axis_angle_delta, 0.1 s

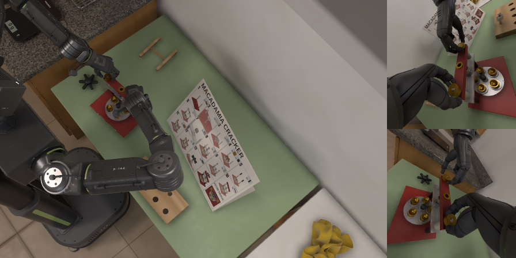R 424 -64 165, -1 -1 -100, 46 89 -1, 19, tips 5 24 103, 21 52 104, 7 60 105, -8 34 51, -17 33 46. L 416 81 165, 0 1 -100, -67 74 1, 32, tips 13 -17 104, 20 -62 106, 5 -62 105, -8 -34 55, -18 -33 50. Base. Camera 155 -612 1550, 25 21 -94, 74 -67 4

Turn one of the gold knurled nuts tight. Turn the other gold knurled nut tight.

right position: 0.4 -0.1 0.1; rotation: 0.02 -0.03 -1.00 21.0; gripper: 0.0; thumb: 1.4 1.9 -0.7; index: -0.2 -0.5 -0.2; middle: -0.3 -1.5 -0.6; ring: 0.0 0.0 -0.1; little: 0.0 0.0 -0.1
left position: 0.2 0.0 0.0; rotation: -0.03 0.00 -1.00 20.3; gripper: 3.2; thumb: 0.0 0.0 0.0; index: 0.0 0.0 0.0; middle: 0.0 0.0 0.0; ring: 0.0 0.0 0.0; little: 0.0 0.0 -0.1
base: 0.0 0.0 0.0
